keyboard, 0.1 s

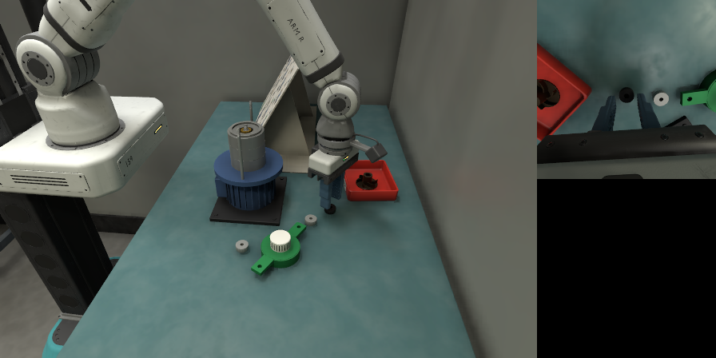R 117 452 571, 0 100 0, -66 0 -75, 31. Base. Camera 491, -2 57 82, 100 3 0

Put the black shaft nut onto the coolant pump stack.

> d1 f5
